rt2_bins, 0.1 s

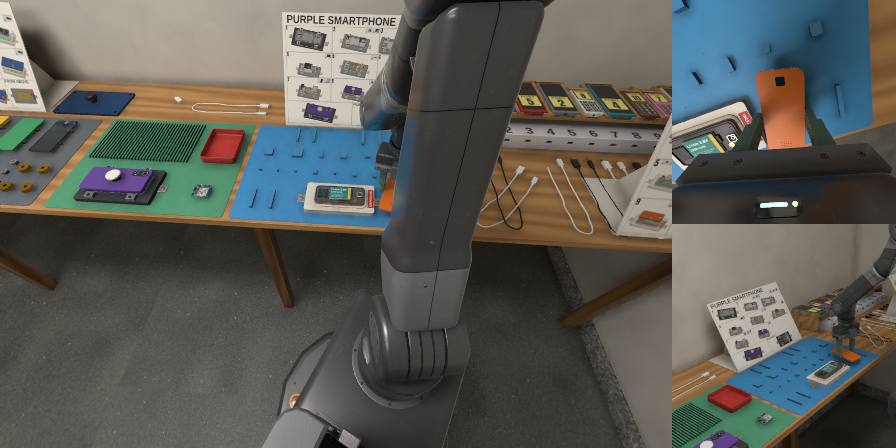R 404 157 43, 1 -1 -100, 19 -98 1, 56. Base. Camera -106 37 598, 51 29 -81, 50 -87 0

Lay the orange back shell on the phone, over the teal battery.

0 122 139 131 127 127 100 133 128 128 128
